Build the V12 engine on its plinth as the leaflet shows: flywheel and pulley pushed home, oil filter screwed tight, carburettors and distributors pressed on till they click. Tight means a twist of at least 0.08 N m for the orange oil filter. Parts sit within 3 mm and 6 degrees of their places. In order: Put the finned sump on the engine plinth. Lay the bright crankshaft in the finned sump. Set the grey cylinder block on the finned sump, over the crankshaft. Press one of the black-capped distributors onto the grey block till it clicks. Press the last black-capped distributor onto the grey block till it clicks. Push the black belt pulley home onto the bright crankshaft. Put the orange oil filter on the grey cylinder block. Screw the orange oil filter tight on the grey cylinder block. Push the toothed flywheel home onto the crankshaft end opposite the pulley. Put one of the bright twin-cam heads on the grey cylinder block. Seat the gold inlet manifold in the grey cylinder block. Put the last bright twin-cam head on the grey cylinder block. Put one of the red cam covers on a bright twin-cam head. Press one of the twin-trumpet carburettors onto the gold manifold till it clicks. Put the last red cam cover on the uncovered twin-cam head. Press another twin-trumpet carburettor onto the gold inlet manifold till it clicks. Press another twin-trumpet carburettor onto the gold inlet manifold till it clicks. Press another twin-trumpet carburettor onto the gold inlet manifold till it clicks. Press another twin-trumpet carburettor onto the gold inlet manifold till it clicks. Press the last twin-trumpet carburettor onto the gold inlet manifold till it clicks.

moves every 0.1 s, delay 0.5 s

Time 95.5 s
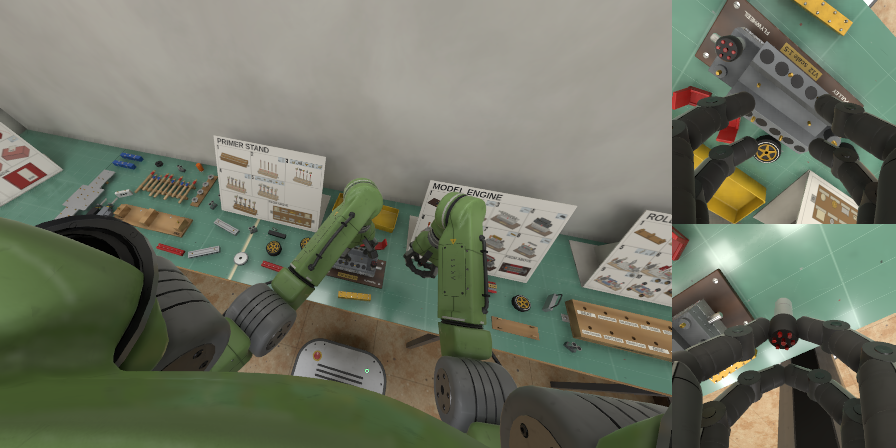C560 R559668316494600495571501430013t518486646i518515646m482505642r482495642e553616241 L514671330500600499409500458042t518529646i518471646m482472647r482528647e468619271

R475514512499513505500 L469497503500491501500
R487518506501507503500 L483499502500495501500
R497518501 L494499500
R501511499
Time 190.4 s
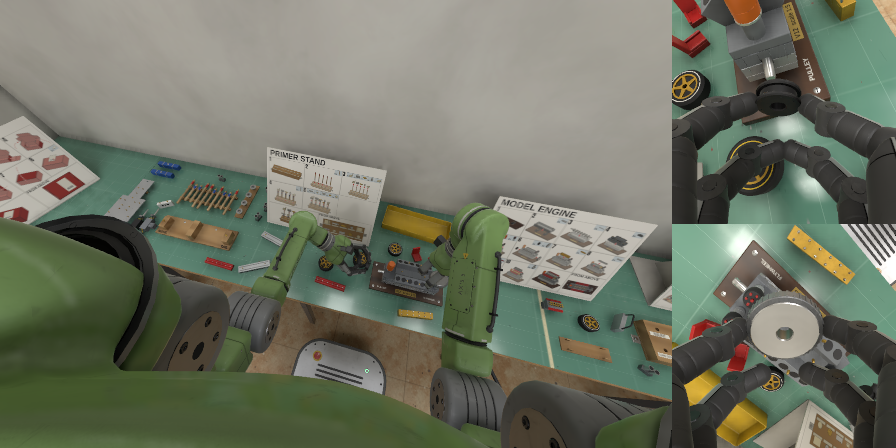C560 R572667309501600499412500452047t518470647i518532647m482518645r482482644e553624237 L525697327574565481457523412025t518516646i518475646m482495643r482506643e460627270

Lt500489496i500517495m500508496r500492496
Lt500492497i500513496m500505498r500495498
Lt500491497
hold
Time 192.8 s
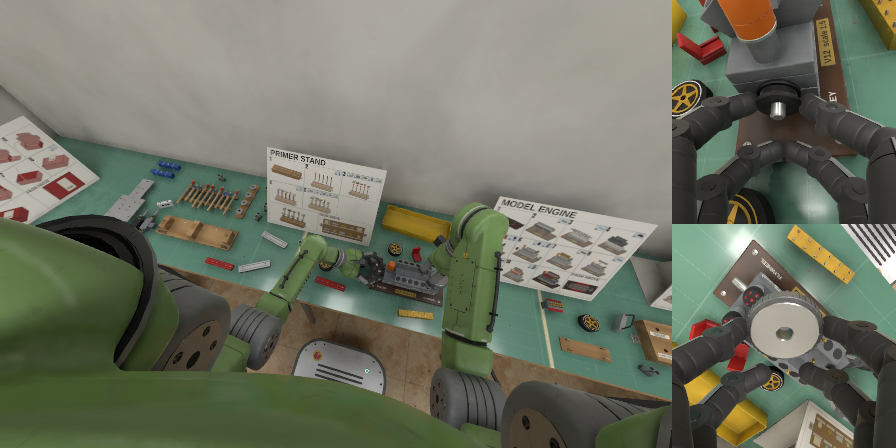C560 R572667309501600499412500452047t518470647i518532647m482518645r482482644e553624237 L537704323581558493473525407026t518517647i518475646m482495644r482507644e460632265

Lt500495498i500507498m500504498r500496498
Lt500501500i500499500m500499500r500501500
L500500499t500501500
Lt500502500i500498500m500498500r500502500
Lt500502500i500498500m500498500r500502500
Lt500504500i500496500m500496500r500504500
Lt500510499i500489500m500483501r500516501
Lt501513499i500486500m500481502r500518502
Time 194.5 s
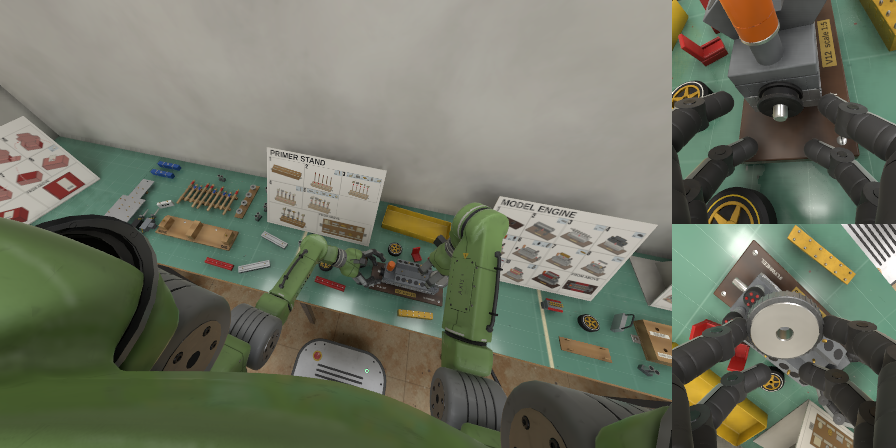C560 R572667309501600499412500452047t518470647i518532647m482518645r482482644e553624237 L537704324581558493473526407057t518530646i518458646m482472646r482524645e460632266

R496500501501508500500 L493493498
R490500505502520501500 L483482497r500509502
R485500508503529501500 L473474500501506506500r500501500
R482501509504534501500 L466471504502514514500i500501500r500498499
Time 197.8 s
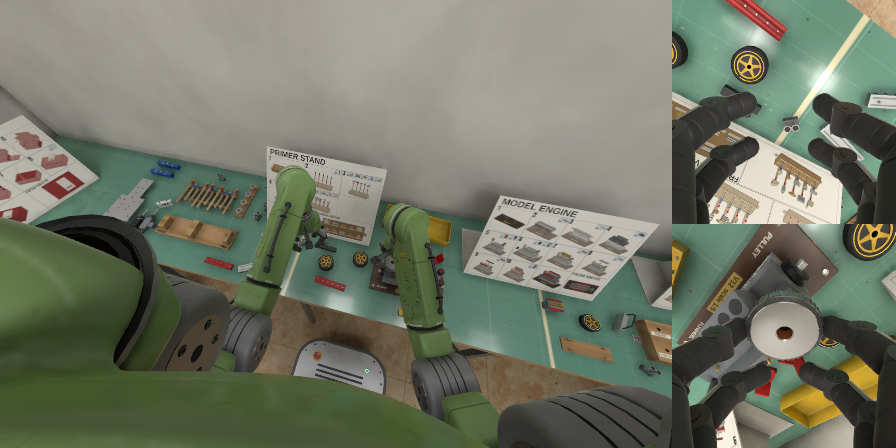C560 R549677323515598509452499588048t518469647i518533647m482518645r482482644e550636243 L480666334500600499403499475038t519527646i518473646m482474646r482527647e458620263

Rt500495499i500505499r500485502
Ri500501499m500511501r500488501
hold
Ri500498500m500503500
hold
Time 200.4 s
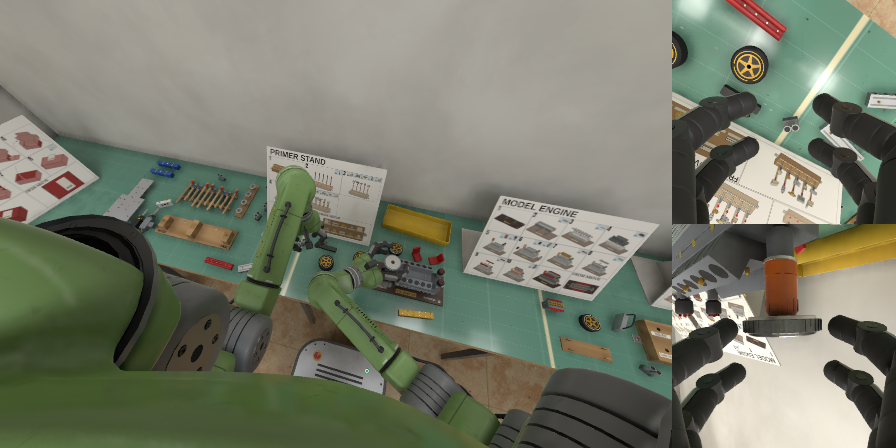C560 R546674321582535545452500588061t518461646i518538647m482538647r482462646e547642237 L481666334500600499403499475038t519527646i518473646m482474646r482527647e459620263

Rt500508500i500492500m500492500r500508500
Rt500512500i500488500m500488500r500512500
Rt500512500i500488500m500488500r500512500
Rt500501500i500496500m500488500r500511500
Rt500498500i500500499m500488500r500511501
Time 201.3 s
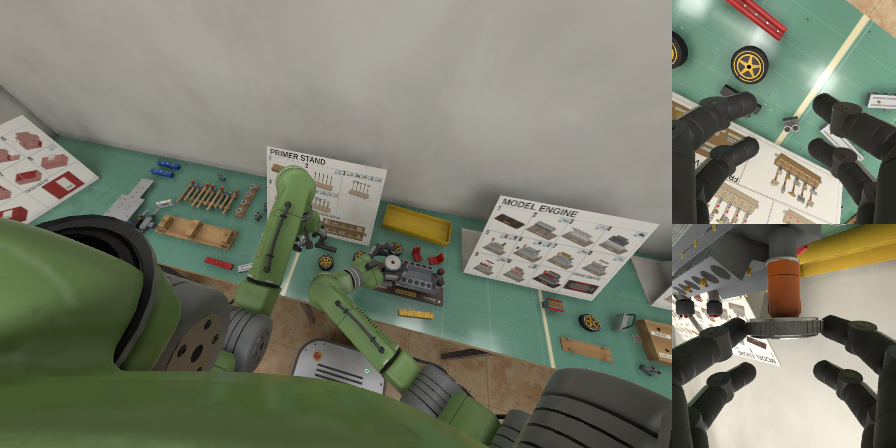C560 R546674321582535545452500588048t518469647i518532647m482528647r482472646e547642237 L481666334500600499403499475038t519527646i518473646m482474646r482527647e459620263

R501497499t500516496i500477494m500486494r500513495
R502484498t500516496i500476493r500510496
R506473497
R523477495m500497499
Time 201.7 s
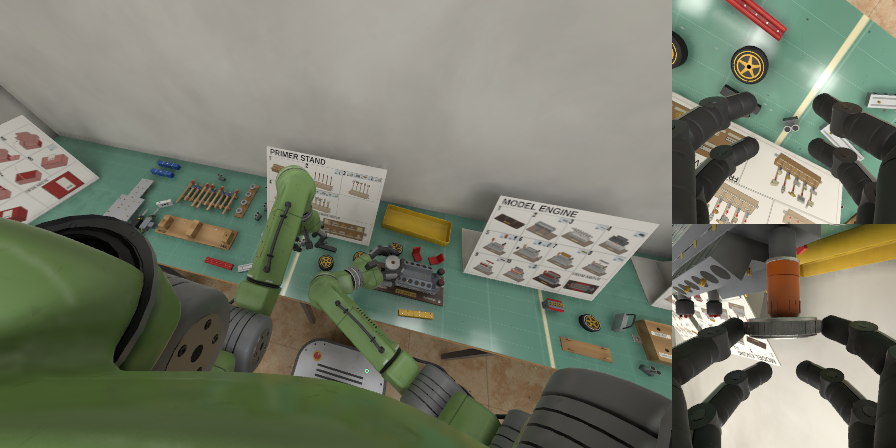C560 R546674321582535545452500588048t518468647i518532647m482516646r482483646e547642236 L481666334500600499403499475038t519527646i518473646m482474646r482527647e459620263

R540487492i500477494r500503499
R549494493499501500500
R552496497497503503500
R552494505492509510500
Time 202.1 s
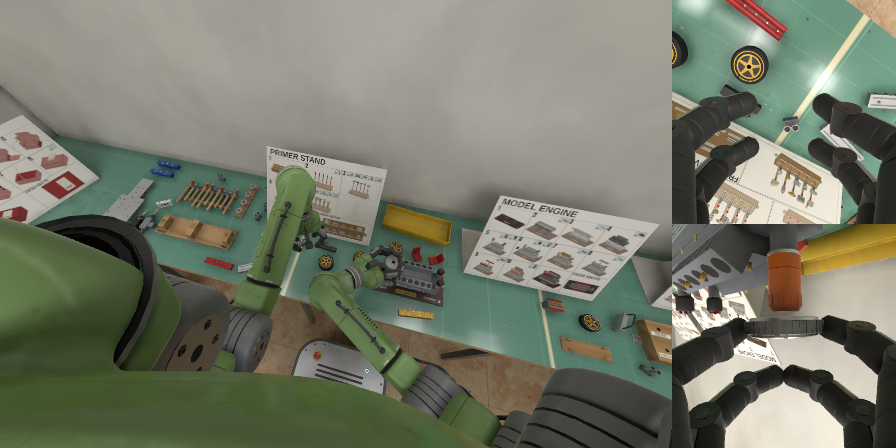C560 R547669321582535545452500587046t518470646i518531646m482506641r482493641e548641235 L481666334500600499403499475038t519527646i518473646m482474646r482527647e459620263

R551492513486515517500
R549491519484518521500
R548491522485519522500
R549492523486519524500
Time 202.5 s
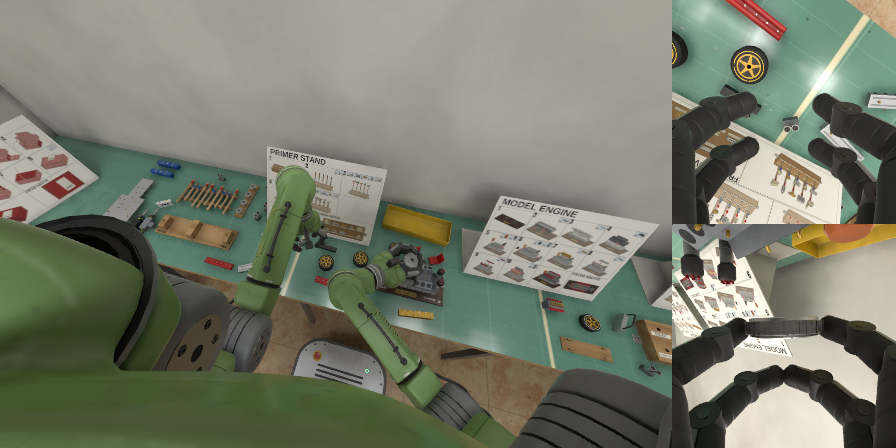C560 R564664319582537544452501588046t518470646i518531646m482506641r482493641e555641226 L480666334500600499403499475038t519527646i518473646m482474646r482527647e458620263

R549495519488519526500 L501499499
R541503508490520529500
R530514496492520530500
R515526483495519530500e528483518 Le500501501
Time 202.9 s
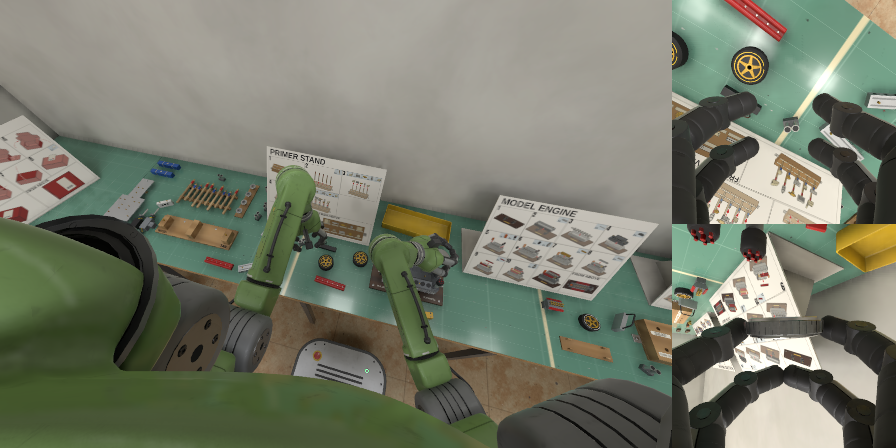C559 R586662324575563517472508595046t518470646i518531646m482506641r482493641e551637242 L481666334500600499403500475038t519527646i518473646m482474646r482527647e459620263

R502536473497519529500e524495501
R496540468499519527500e520502491 Le500502501
R495541468500518527500e518506487
R495539469502517526500e516510484
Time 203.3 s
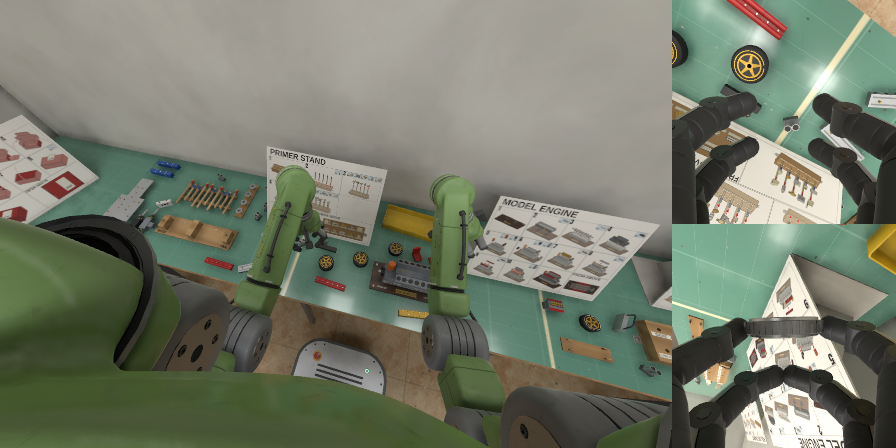C560 R604664328544588485495519598046t518470646i518531646m482506641r482493641e561626265 L481666334500600499403499475038t519527646i518473646m482474646r482527647e458620262

R495537471503515524500e514513483
R495532477504512519500 Le500496500
R494524485503509513500
R492519492502505506500
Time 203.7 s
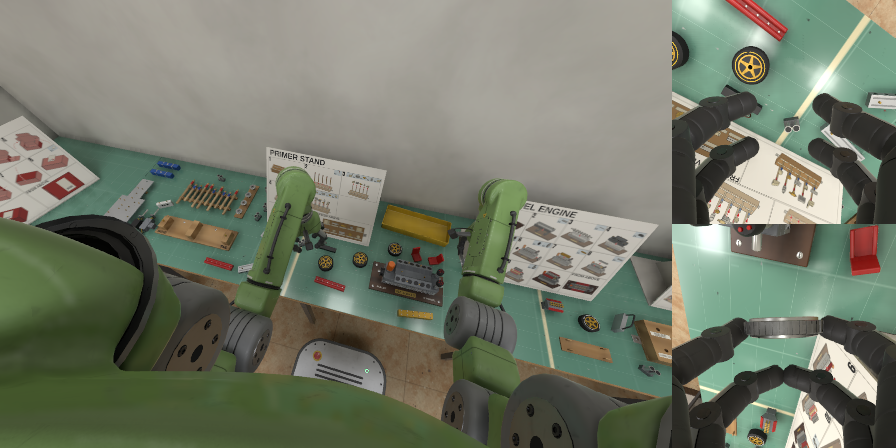C560 R604679319504597476511524596046t518470646i518531646m482506641r482493641e568626265 L480667334500600499403499475038t519527646i518473646m482474646r482527647e458621262

R491515498
R493509500
R497502500500500500500
R499499500
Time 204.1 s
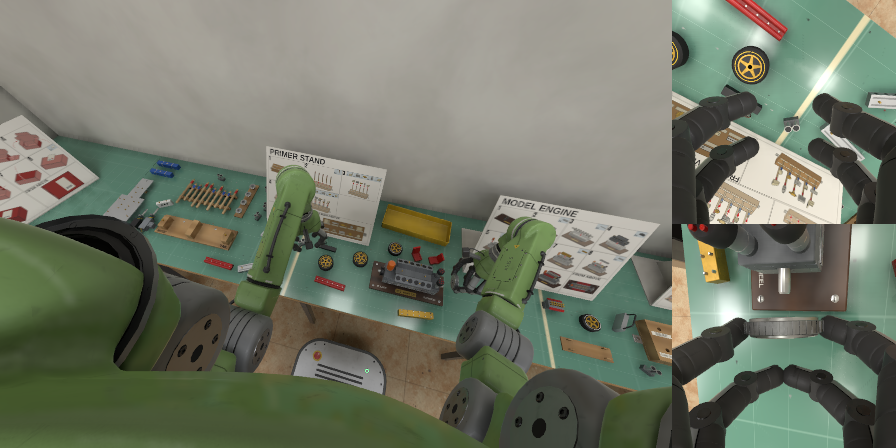C560 R601693308465592483524526593046t518470646i518531646m482506641r482493641e574630258 L480666334500600499403499475038t519527646i518473646m482474646r482527647e458620262

hold
hold
hold
R499499500
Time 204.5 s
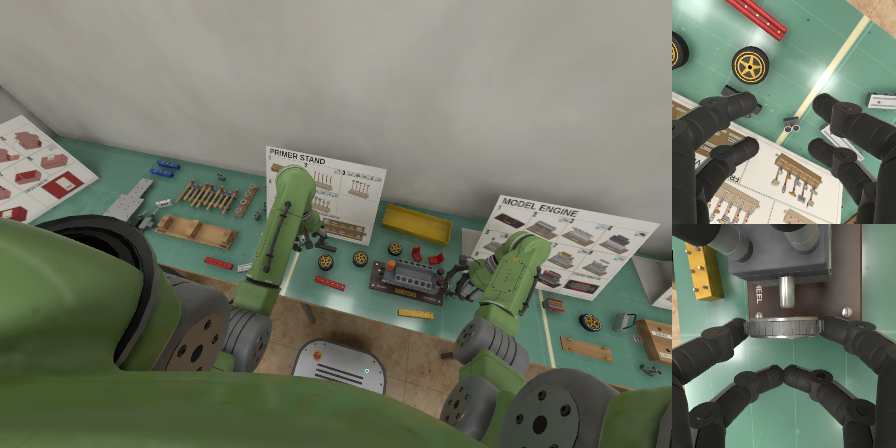C560 R598700306460590486527526593046t518470646i518531646m482506641r482493641e573634256 L480666334500600499403499475038t519527646i518473646m482474646r482527647e458619263

R498498501501501502500
R497498502
R496499502
R494499501
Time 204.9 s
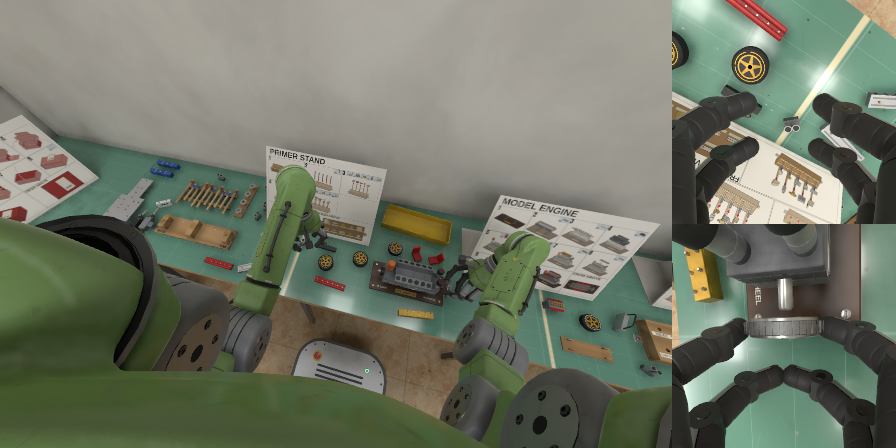C560 R597700306459590486527526593046t518470646i518531646m482506641r482493641e573634256 L480666334500600499403499475038t519527646i518473646m482474646r482527647e458619262

R494499500
R493499500
R499499499
hold
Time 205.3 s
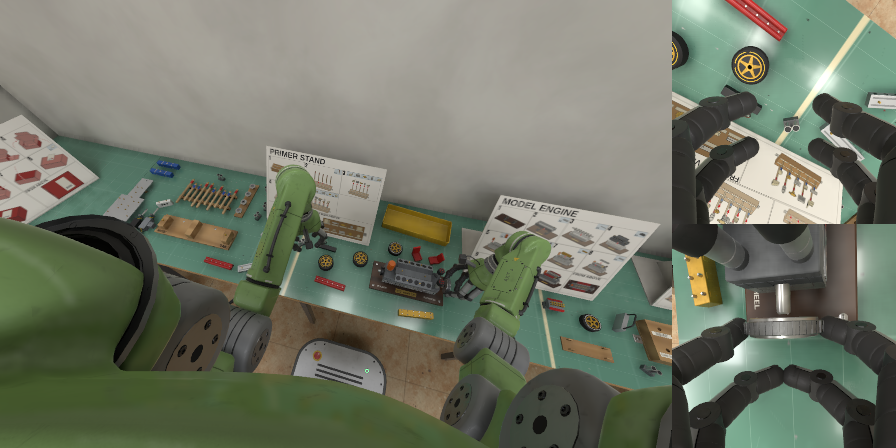C560 R597700307458590487527526593046t518470646i518531646m482506641r482493641e574634257 L480666334500600499403499475038t519527646i518473646m482474646r482527647e458619262

hold
hold
hold
hold
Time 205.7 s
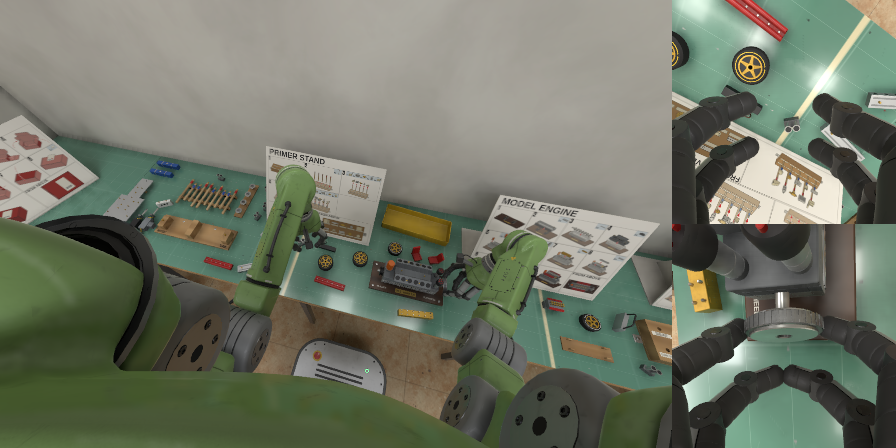C560 R595700308458590487527526593045t518470646i518531646m482506641r482493641e572634256 L480666334499600499403499475038t519527646i518473646m482474646r482527647e458619263

hold
R498499500
R495499500
R494499500
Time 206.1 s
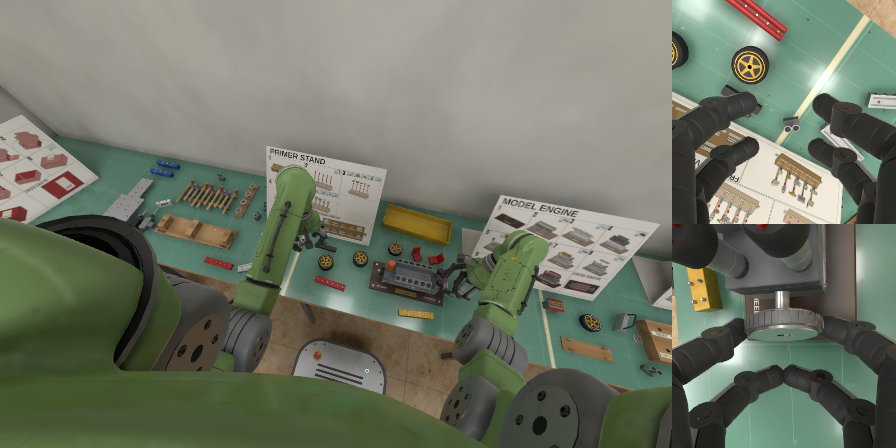C560 R596700307458590487527526593046t518470646i518531646m482506641r482493641e573634256 L480666334500600499403499475038t519527646i518473646m482474646r482527647e458619262

R493499501
R492500501500500501500
R492500501
R492500501
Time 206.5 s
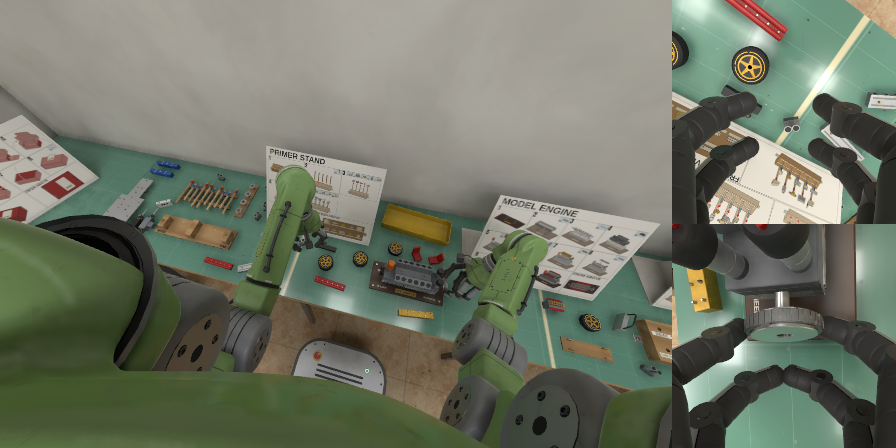C560 R595700308458590487527526593046t518470646i518531646m482506641r482493641e573634256 L480666334500600499403499475038t519527646i518473646m482474646r482527647e458619262

R494499500t500510498i500485496m500492498r500508498
R496499499t500507499m500491497r500509497
Rt500494504i500509506m500508505r500493505
Rt500496504i500512505r500494504
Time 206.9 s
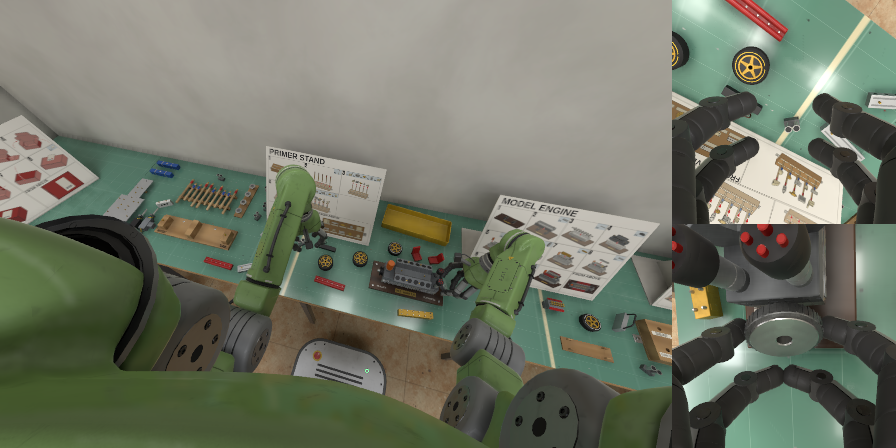C560 R592700308457589487527526593023t518480644i518519644m482506641r482493641e572634256 L480666334499600499403499475038t519527646i518473646m482474646r482527647e458619263

Rt500497504i500511505m500507504r500494504
R499499499
Rt500501500i500497500m500497499r500503499
Rt500503498i500493498m500494497r500506497
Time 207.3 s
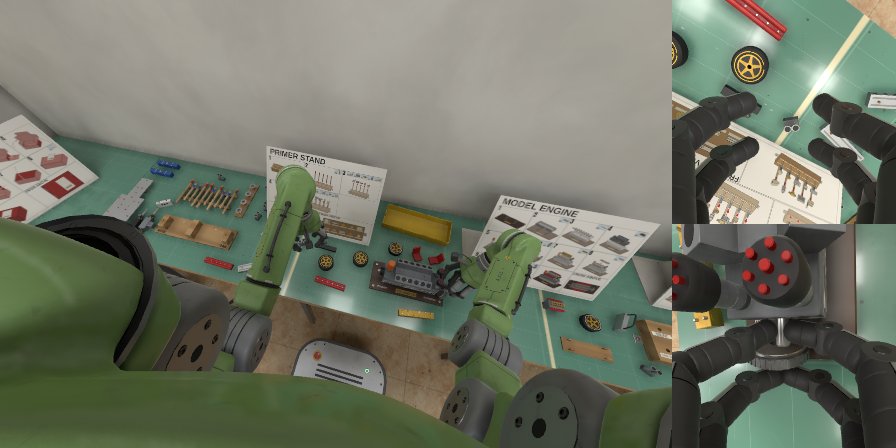C560 R591700309457589487527526593004t518488643i518508642m482506643r482493643e571635256 L480666334500600499403499475038t519527646i518473646m482474646r482527647e458619262

R501499498501500500500t500501499i500495499m500497499r500503499
R503499496502500499500t500498500i500499500m500504501r500496501
R504500495502500500500t500495501i500504501m500509502r500491502
R503502495503500500500i500505501m500509501
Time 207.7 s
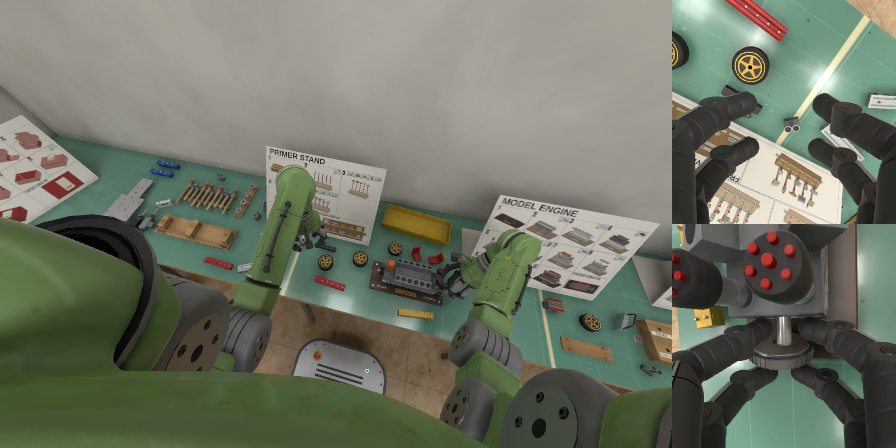C560 R591700308457589487527526593017t518485647i518518646m482513647r482487647e571635256 L480666334500600499403499475038t519527646i518473646m482474646r482527647e458619263

R503504495504500500500i500504501
R503504495505500501500
R504504496506501503500i500501500
R504504496507501504500r500499500
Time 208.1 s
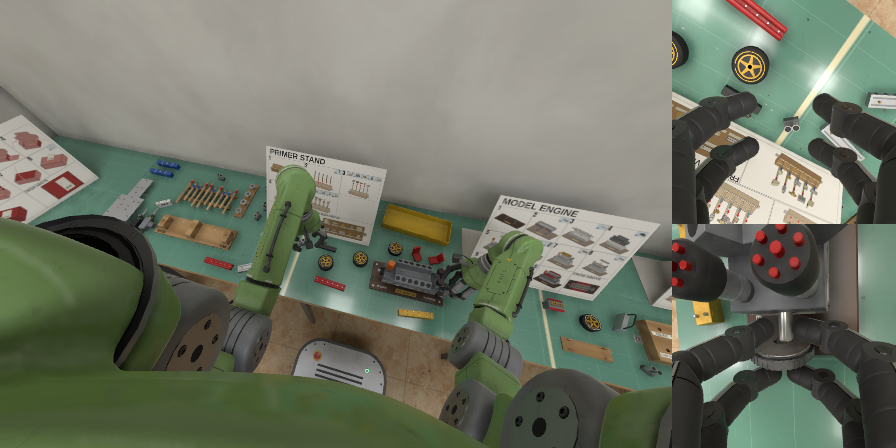C560 R593700307457590489527524593015t518484646i518515646m482512646r482487646e571635254 L480666334500600499403499475038t519527646i518473646m482474646r482527647e458619262

R504505497506500506500
R503504497506500508500
R503504498506501509500
R503504498507501509500
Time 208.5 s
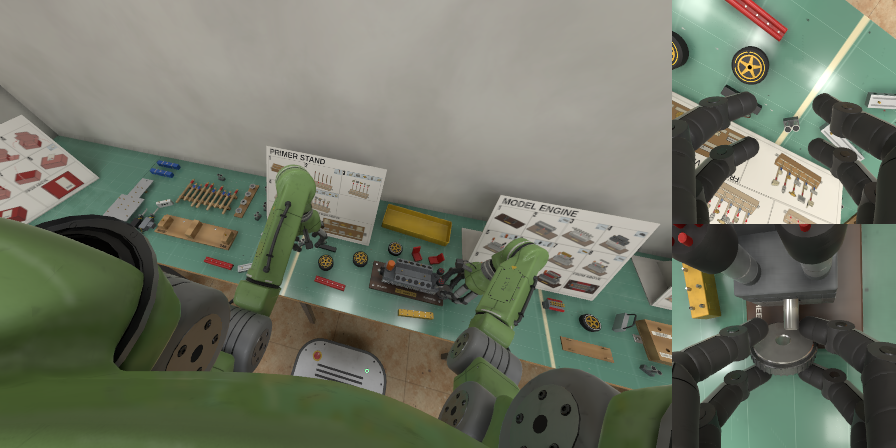C560 R594702306455589496527518595020t518482646i518518647m482518646r482483647e571637252 L480666334500600499403499475038t519527646i518473646m482474646r482527647e458619263

R502504497506501508500
R502503497505501507500
R503502498503501504500
R504501498502500501500
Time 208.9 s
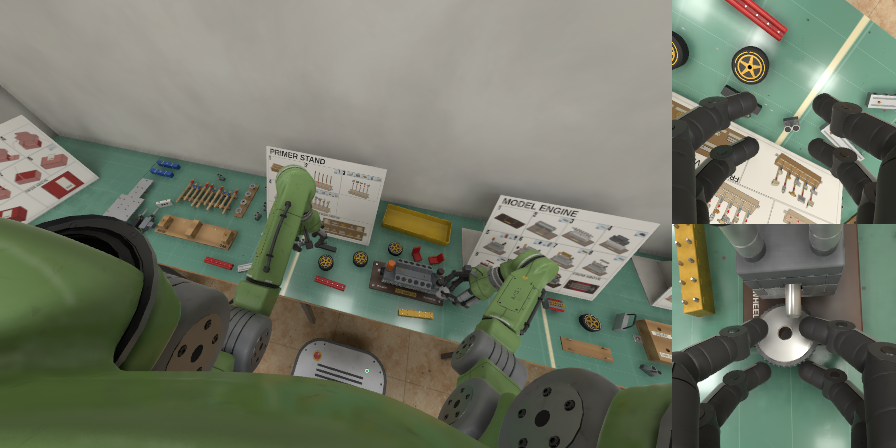C560 R595704305446584504526512596021t518482646i518518646m482518646r482482647e574637251 L480666334500600499403499475038t519527646i518473646m482474646r482527647e458619263

R504501497
R505500498500500500500
R506499498
R507499497
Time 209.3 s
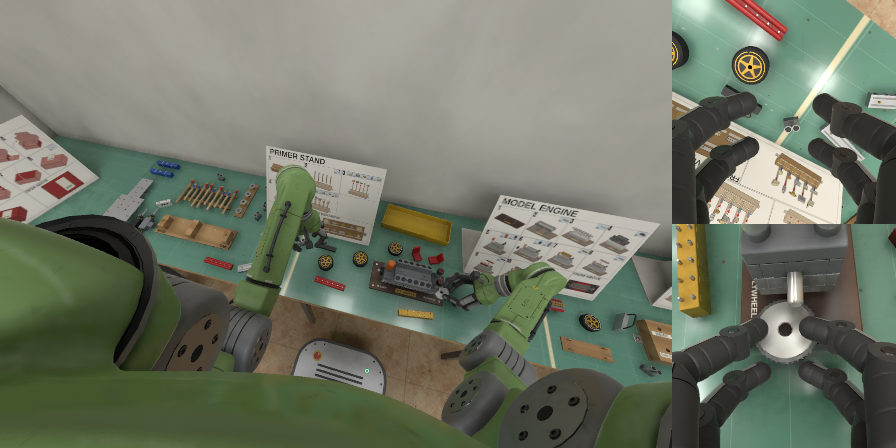C560 R597705305438577511526508596021t518482646i518518646m482518646r482482647e577637251 L480666334500600499403499475038t519527646i518473646m482474646r482527647e458619263

R507498497
R507497497
R506494497
R505491498500500498500
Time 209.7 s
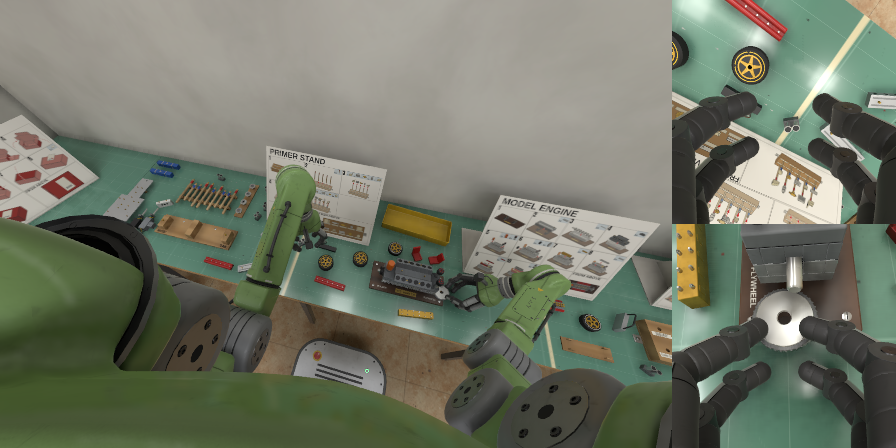C560 R599706304437577511526507596021t518482646i518518646m482518646r482482647e579637252 L480666334500600499403499475038t519527646i518473646m482474646r482527647e458619263

R502486499499500492500
R497480499499500485500t500496500i500504500m500504500r500496500
R494477499499500482500t500490500i500509500m500509500r500490500
R493477500499501482500t500485500i500514500m500514500r500485500
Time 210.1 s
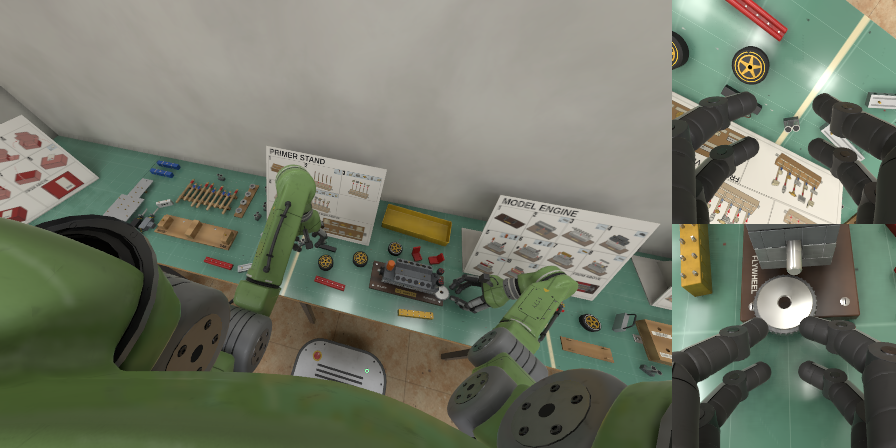C560 R602705303437577511526507596021t518482646i518518646m482518646r482482647e581635252 L480666334500600499403499475038t519527646i518473646m482474646r482527647e458619263

R495479500499501484500t500483500i500517500m500517500r500482500
R496483500499500487500i500513500m500513500
R498491500499500493500
Ri500504500m500504500
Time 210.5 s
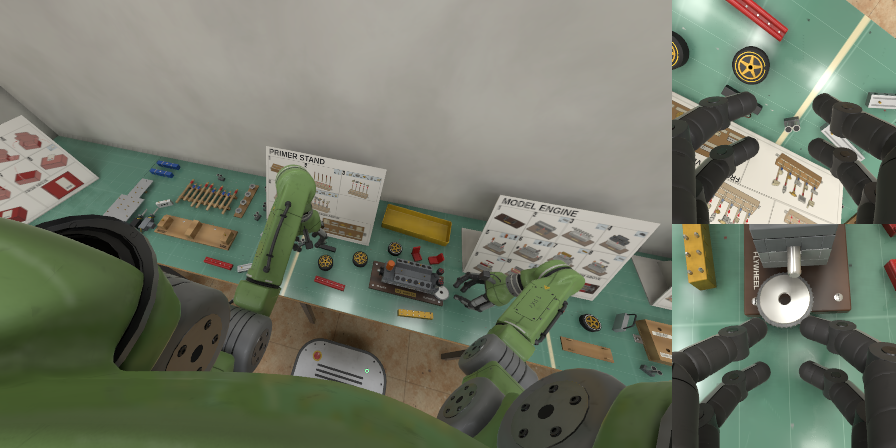C560 R603697303453588510527504596027t518478646i518521646m482521646r482479647e572637247 L480666334499600499403499475038t519527646i518473646m482474646r482527647e458619262

hold
hold
R495510502500492500500t500501500i500499500m500499500r500501500
R490521505500483501500i500499500m500499500
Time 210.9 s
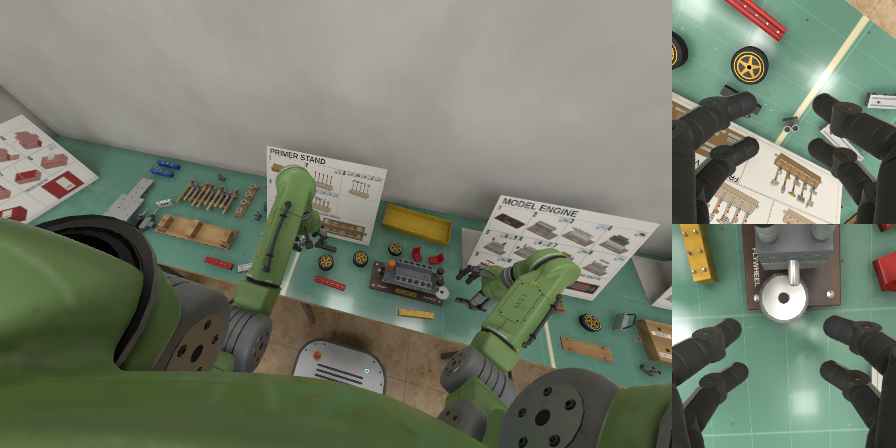C560 R602691303470595509528499596058t518462646i518537646m482536646r482463647e566637244 L481666334500600499403499475038t519527646i518473646m482474646r482527647e458619263

R488526507500479501500
R490526507500480501500
R492522505501485501500
R494516502501490500500
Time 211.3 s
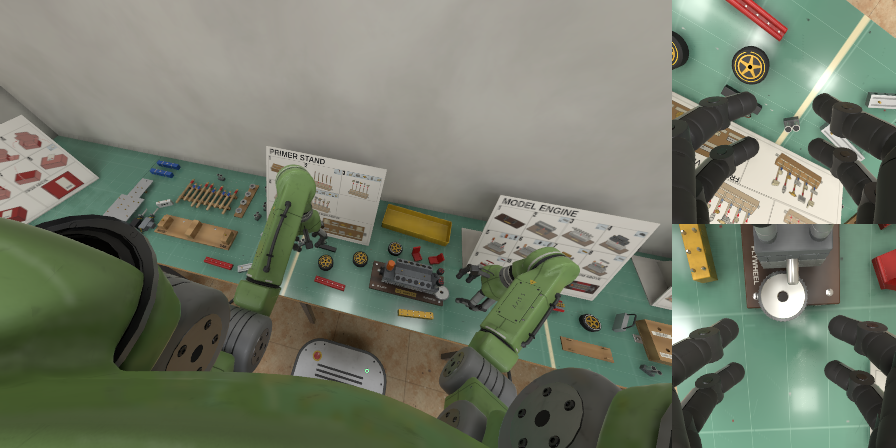C560 R601693303470595508524500597061t518461646i518539646m482539646r482461647e565637244 L480666334500600499403499475038t519527646i518473646m482474646r482527647e458619263

R495513500
R496512499
R498507499
hold
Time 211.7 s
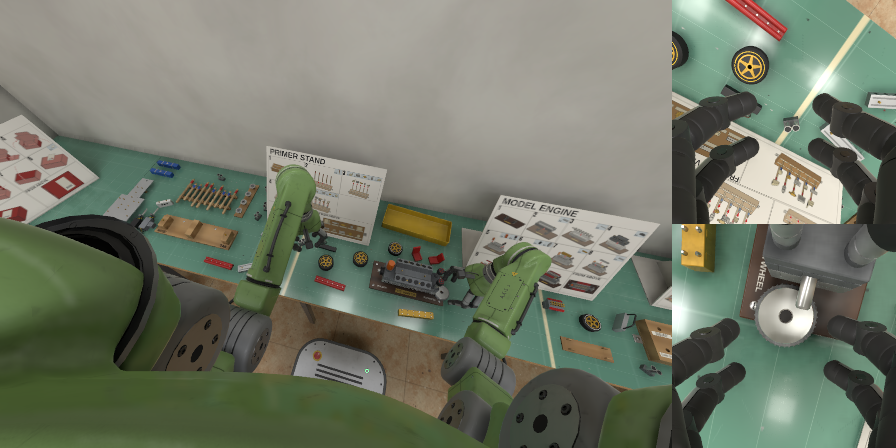C560 R597704306467594498497500600060t518462646i518538646m482538646r482462647e567638249 L480666334500600499403499475038t519527646i518473646m482474646r482527647e458619262

hold
Rt500503500i500497500m500497500r500503500
Rt500508500i500492500m500492500r500509500
Rt500512500i500488500m500488500r500512500
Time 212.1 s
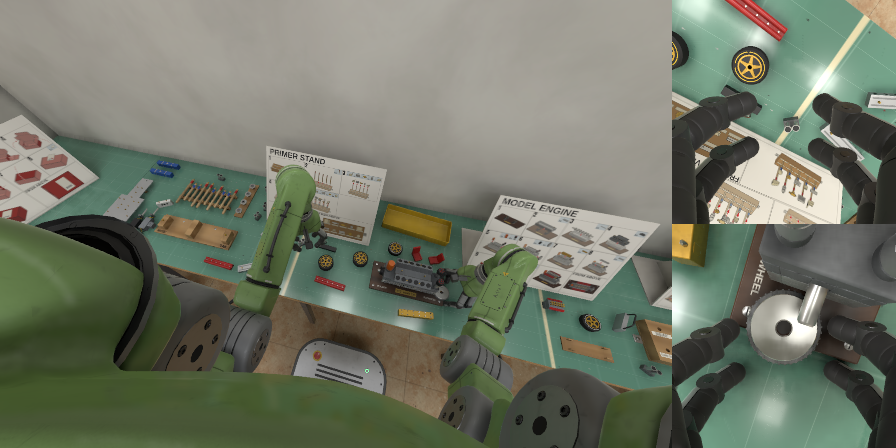C560 R596708307468595498492500600060t518462646i518538646m482538646r482462647e567639249 L480666334500600499403499475038t519527646i518473646m482474646r482527647e458619263

Rt500512500i500488500m500488500r500512500
Rt500502500i500501500m500488500r500512500
Rt500498499m500489500r500512500
Rt500504499i500496500m500499500r500501500
Rt500509498i500489498m500497498r500503498
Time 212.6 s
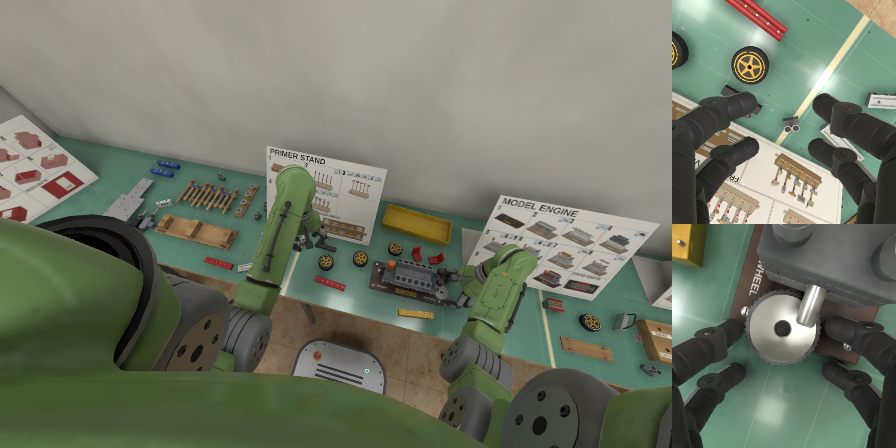C560 R596708307468595498492500600052t518467647i518535646m482535646r482464647e567639249 L481666334500600499403499475038t519527646i518473646m482474646r482527647e458619263

Rt500510498i500488498m500497498r500506497
Ri500488498m500495498r500507498
R501499499
R510490499r500502500
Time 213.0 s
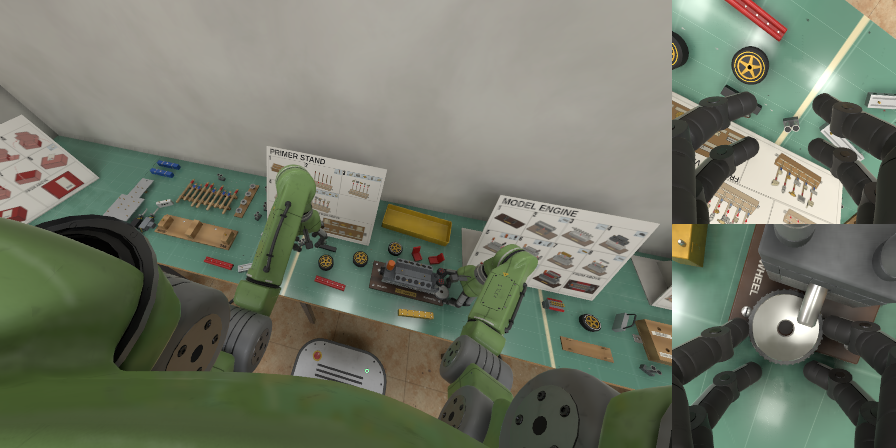C560 R596708307468595498493500600050t518469647i518534647m482521647r482475647e567639249 L481666334500600499403499475038t519527646i518473646m482474646r482527647e458619263

R520479501
R522470504500499500500
R518467507500498500500
R512465510501497500500
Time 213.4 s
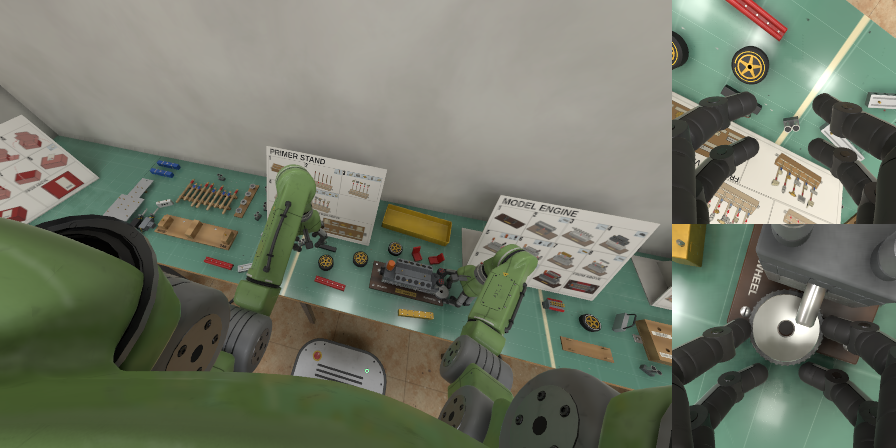C560 R596708307467595498492500600047t518471646i518533646m482518645r482481644e567639249 L481666334500600499403499475038t519527646i518473646m482474646r482527647e458619263

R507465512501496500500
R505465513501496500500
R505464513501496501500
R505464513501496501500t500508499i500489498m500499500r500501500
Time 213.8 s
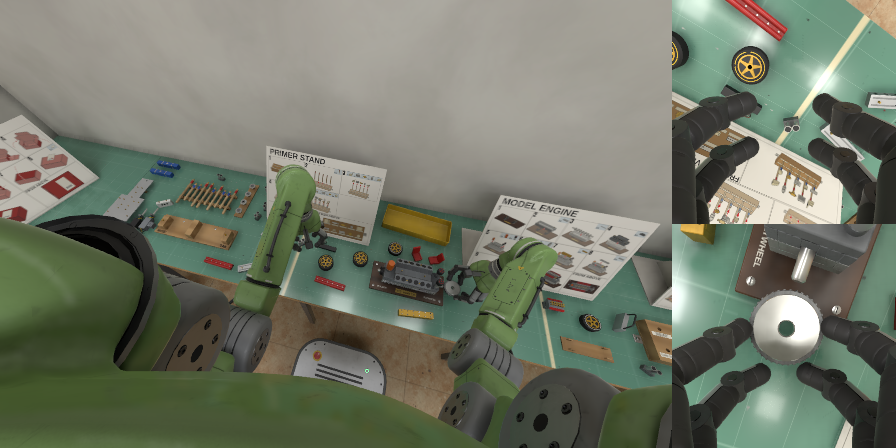C560 R603699308468595498492500600047t518471646i518533646m482517644r482482644e571636252 L480666334500600499403499475038t519527646i518473646m482474646r482527647e458619263

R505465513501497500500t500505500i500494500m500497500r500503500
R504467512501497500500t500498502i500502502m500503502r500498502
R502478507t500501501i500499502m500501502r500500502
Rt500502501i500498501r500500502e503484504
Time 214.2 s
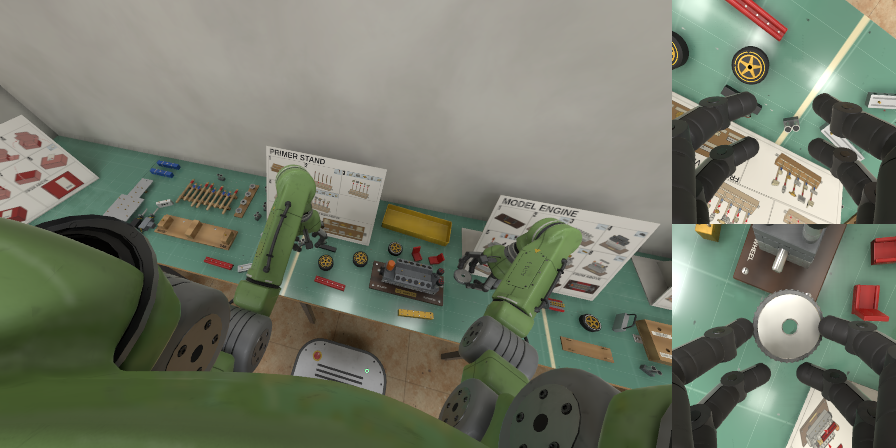C560 R607682314468595498486497599032t518477645i518525645m482517644r482482644e576628258 L480666334500600499403499475038t519527646i518473646m482474646r482527647e458619262

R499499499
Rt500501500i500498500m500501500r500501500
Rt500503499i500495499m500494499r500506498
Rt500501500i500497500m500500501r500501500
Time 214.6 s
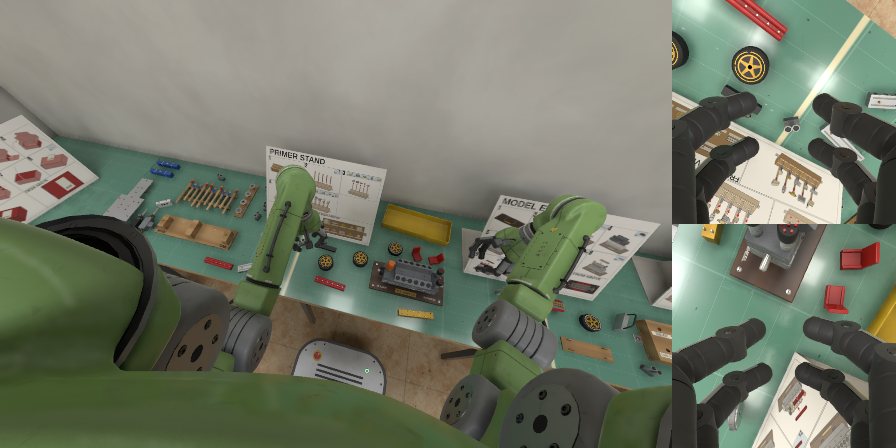C560 R609670319468595498482496598027t518479646i518522646m482517645r482482645e579621262 L480666334500600499403499475038t519527646i518473646m482474646r482527647e458619262

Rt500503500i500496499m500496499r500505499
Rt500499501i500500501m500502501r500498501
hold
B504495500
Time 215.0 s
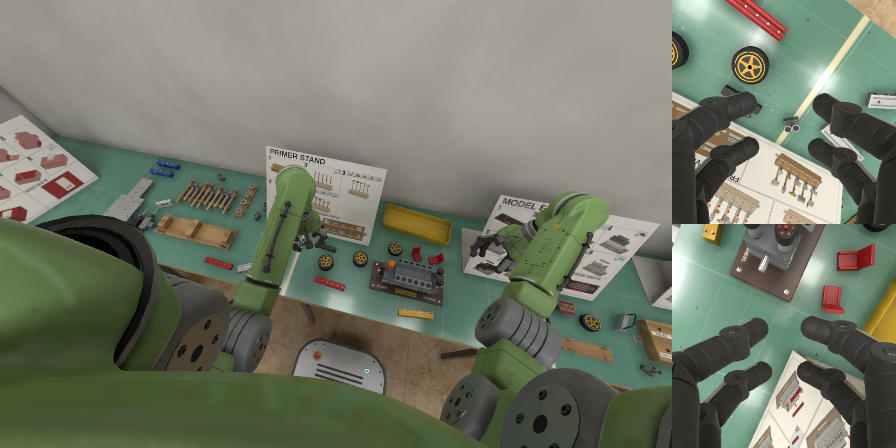C560 R609669319468595498481496598022t518482646i518520646m482517646r482483647e579619262 L480666334500600499403499475038t519527646i518473646m482474646r482527647e458619262

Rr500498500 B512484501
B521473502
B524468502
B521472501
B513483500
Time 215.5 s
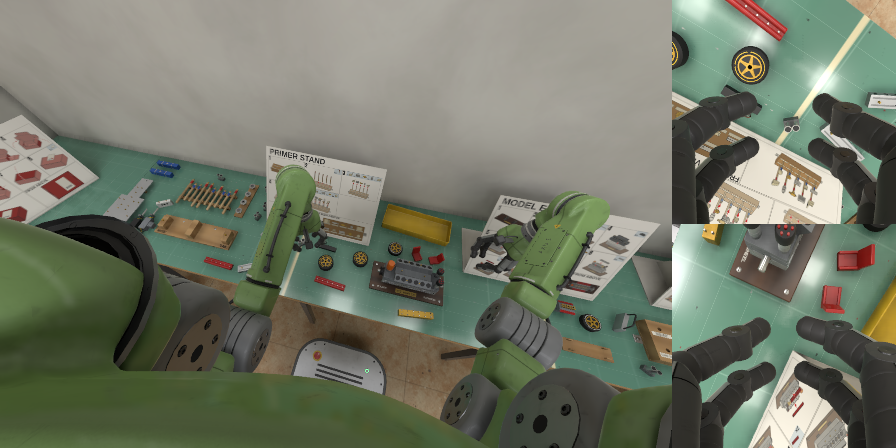C560 R609669319468595498481496598018t518483647i518517647m482516646r482485646e579619262 L480666334500600499403499475038t519527646i518473646m482474646r482527647e458619262

hold
hold
hold
hold
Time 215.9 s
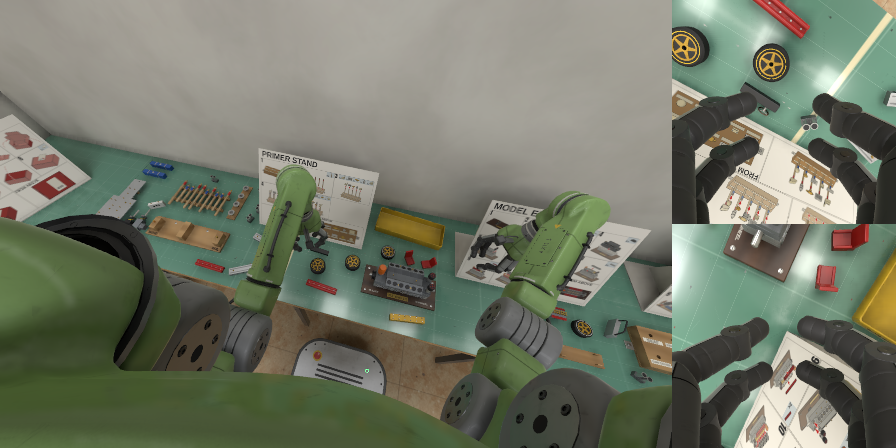C560 R610669319468595498482496598019t518483647i518517647m482516647r482483646e582619263 L481666334500600499403499475038t519527646i518473646m482474646r482527647e460619263

hold
hold
hold
hold
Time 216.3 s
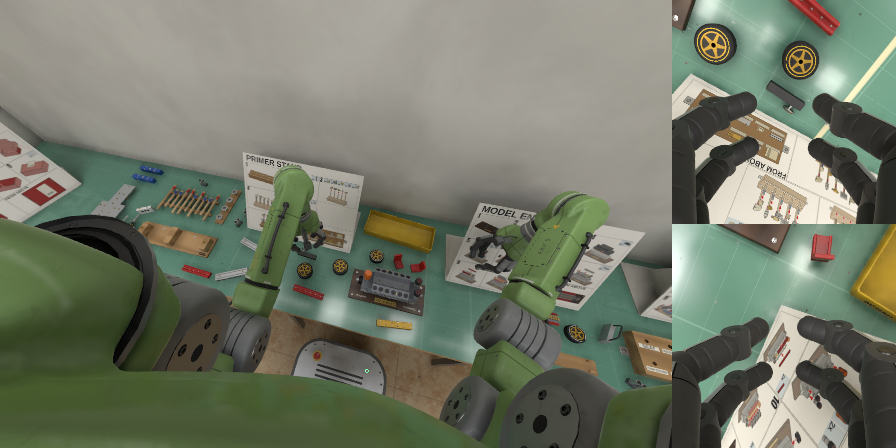C560 R607670318467594498482496598019t518483647i518517647m482516647r482483646e575619260 L478666333499600499403499475038t519527646i518473646m482474646r482527647e455619260

hold
R498498496500501499500
R511505491499504497500
R526513485498507495500e507505495
